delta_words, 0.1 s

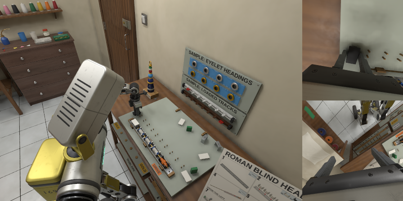R 3 547 68, 0 100 0, -11 0 99, 110. L -116 827 869, 0 100 0, 45 0 -90, 37. Base. Camera 862, -1 64 77, 100 1 0

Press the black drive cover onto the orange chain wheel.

R right 0 L right 0 tipaway 0 close 14 B500500500
